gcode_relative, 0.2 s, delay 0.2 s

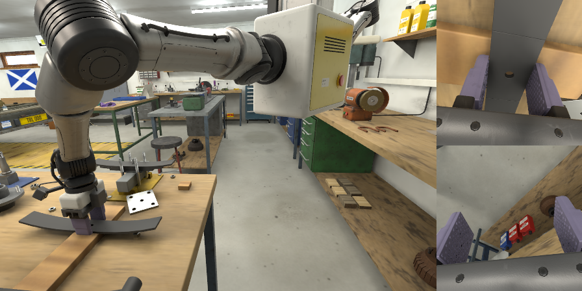R 275 -415 336, 0 0 -100, 0 -100 0, 94. L 239 624 32, 0 0 -100, 63 -77 0, 45. Base. Camera -347 710 383, 70 -65 -30, -69 -72 -4

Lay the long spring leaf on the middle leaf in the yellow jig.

T2 G91 G1 X13.2 Y-16.8 Z30.1 A0.0 B0.0 C0.0 S34.9
